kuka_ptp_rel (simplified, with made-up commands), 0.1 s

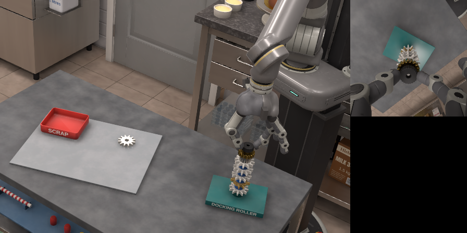R joints -33 19 -8 106 -14 65 -146, 518 226 211, 0 0 -100, -88 47 0, 27, tips 0 -26 176, 30 95 176, 0 24 178, -30 95 176. Torso joints 840. Camera 1533 1015 1154, -56 -60 -57, -78 62 10

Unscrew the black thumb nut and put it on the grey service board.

PTP_REL {A1 1.04, A2 -0.12, A3 1.38, A4 -0.01, A5 -0.71, A6 0.01, A7 -6.61}
GRIP(12.0)
